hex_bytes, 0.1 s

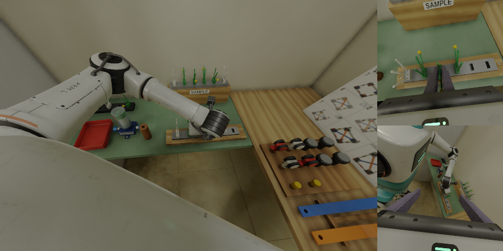R 258 114 26, -66 57 49, 30 -39 87, 128. L 57 475 351, -5 84 54, 100 0 9, 13. Base. Head 24 51. Camera 530, 0 78 62, 100 0 0

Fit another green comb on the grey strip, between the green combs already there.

8008008008008008000007ED7FF819800800800FFF800800800800800
